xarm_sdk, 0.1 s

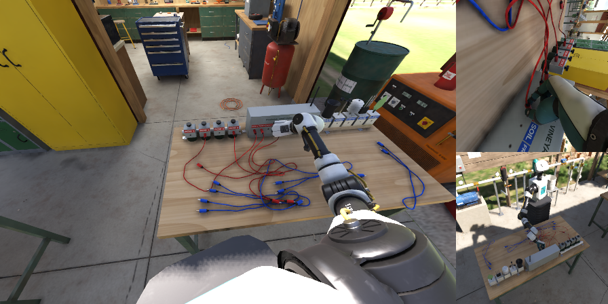R 572 -523 65, 69 -36 -63, 31 93 -20, 3, tips 13 32 124, 17 55 126, 6 45 63, -10 43 56, -22 42 51. Base. Head -22 48. Camera 71 -35 635, 61 -25 -75, -37 -93 0
arm.set_servo_cartesian([572.4, -523.3, 65.1, -162.2, 48.5, 175.3])
arm.set_gripper_position(24)
arm.move_thumb(13.0, 32.2, 124.4)
arm.move_index(17.2, 55.2, 126.3)
arm.move_middle(6.5, 44.7, 62.9)
arm.move_ring(-10.2, 42.9, 55.9)
arm.move_little(-22.0, 42.1, 50.6)
base.move(0.0, 0.0, 0.0)
head.move(-21.9, 48.0)

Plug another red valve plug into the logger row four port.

arm.set_servo_cartesian([572.4, -523.0, 65.1, -162.2, 48.7, 175.4])
arm.set_gripper_position(60)
arm.move_thumb(14.1, 28.8, 124.4)
arm.move_index(16.1, 59.3, 126.3)
arm.move_middle(6.4, 44.7, 62.8)
arm.move_ring(-10.3, 43.0, 55.8)
arm.move_little(-21.6, 42.2, 50.5)
base.move(-0.1, 0.0, 0.0)
